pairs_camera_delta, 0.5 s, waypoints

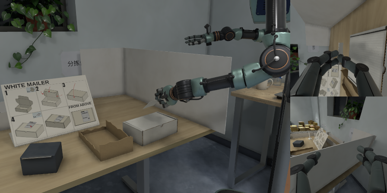R 269 -334 1399, -98 19 8, -1 -42 91, 92, tips 0 -55 146, 12 54 147, -12 54 147. L 70 12 1102, -37 16 91, 26 96 -6, 0, tips 0 5 146, 12 -8 146, -12 -6 146. Base. Camera 495, -1 -96 -27

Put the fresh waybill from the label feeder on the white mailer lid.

R: position x=+0 y=+0 z=+0 rotation rx=+0.2 ry=+0.0 rz=-0.4 grip=+1 thumb thumb_x=+0 thumb_y=+0 thumb_z=+0 index index_x=+0 index_y=+0 index_z=+0 middle middle_x=+0 middle_y=+0 middle_z=+0 | L: position x=-11 y=+46 z=+3 rotation rx=-1.1 ry=-3.8 rz=-1.4 grip=+1 thumb thumb_x=+0 thumb_y=-11 thumb_z=-6 index index_x=+0 index_y=+8 index_z=-3 middle middle_x=+0 middle_y=+9 middle_z=-4
